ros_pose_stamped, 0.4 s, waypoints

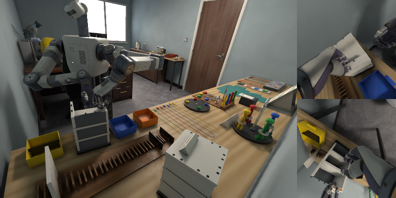R 391 244 920, 72 69 1, 1 0 -100, 27, tips 15 26 124, 21 68 125, 4 68 126, -12 69 122, -28 70 109. L 462 400 983, -6 -1 -100, -69 73 3, 6, tips 15 -36 125, 21 -57 126, 4 -57 125, -10 -40 66, -21 -39 59. Base. Camera 956 738 1314, -87 -21 -44, -27 96 8
right_pose: {position: {x: 0.3912, y: 0.2444, z: 0.9203}, orientation: {x: -0.649, y: 0.275, z: -0.281, w: 0.651}}
right_gripper: {position: 0.0273}
right_thumb: {thumb_x: 0.0149, thumb_y: 0.0256, thumb_z: 0.1241}
right_index: {index_x: 0.0213, index_y: 0.0681, index_z: 0.1253}
right_middle: {middle_x: 0.0043, middle_y: 0.0678, middle_z: 0.1255}
right_ring: {ring_x: -0.0124, ring_y: 0.0687, ring_z: 0.1219}
right_little: {little_x: -0.0278, little_y: 0.0704, little_z: 0.1090}
left_pose: {position: {x: 0.4616, y: 0.4000, z: 0.9834}, orientation: {x: 0.371, y: -0.928, z: -0.008, w: 0.027}}
left_gripper: {position: 0.0065}
left_thumb: {thumb_x: 0.0146, thumb_y: -0.0358, thumb_z: 0.1249}
left_index: {index_x: 0.0207, index_y: -0.0572, index_z: 0.1258}
left_middle: {middle_x: 0.0040, middle_y: -0.0574, middle_z: 0.1252}
left_ring: {ring_x: -0.0098, ring_y: -0.0399, ring_z: 0.0661}
left_little: {little_x: -0.0210, little_y: -0.0390, little_z: 0.0594}
base: {forward: 0.0000, left: 0.0000, turn_left: 0.000}

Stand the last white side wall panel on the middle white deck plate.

right_pose: {position: {x: 0.3912, y: 0.2447, z: 0.9203}, orientation: {x: -0.649, y: 0.275, z: -0.281, w: 0.651}}
right_gripper: {position: 0.0276}
right_thumb: {thumb_x: 0.0145, thumb_y: 0.0250, thumb_z: 0.1240}
right_index: {index_x: 0.0215, index_y: 0.0686, index_z: 0.1255}
right_middle: {middle_x: 0.0043, middle_y: 0.0677, middle_z: 0.1256}
right_ring: {ring_x: -0.0125, ring_y: 0.0687, ring_z: 0.1219}
right_little: {little_x: -0.0278, little_y: 0.0702, little_z: 0.1090}
left_pose: {position: {x: 0.4616, y: 0.3999, z: 0.9944}, orientation: {x: 0.371, y: -0.928, z: -0.008, w: 0.027}}
left_gripper: {position: 0.0178}
left_thumb: {thumb_x: 0.0149, thumb_y: -0.0293, thumb_z: 0.1251}
left_index: {index_x: 0.0207, index_y: -0.0637, index_z: 0.1260}
left_middle: {middle_x: 0.0039, middle_y: -0.0646, middle_z: 0.1254}
left_ring: {ring_x: -0.0098, ring_y: -0.0397, ring_z: 0.0660}
left_little: {little_x: -0.0207, little_y: -0.0391, little_z: 0.0595}
base: {forward: -0.0001, left: 0.0000, turn_left: 0.000}
